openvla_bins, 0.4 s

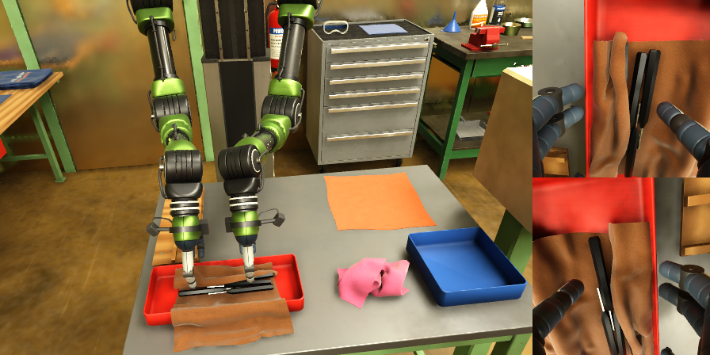R -163 202 890, 3 83 56, -5 -56 83, 71, tips 0 -45 146, 12 44 147, -12 43 147. L -40 194 898, 4 83 56, 10 56 -83, 70, tips 0 43 145, 12 -44 147, -12 -44 147. Base. Camera 1560, -4 -84 -54

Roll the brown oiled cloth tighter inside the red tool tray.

131 132 123 122 130 127 104 128 135 128 128 123 128 128 123 128 131 132 123 122 129 128 114 128 126 128 128 131 128 128 130 128 128 128 128
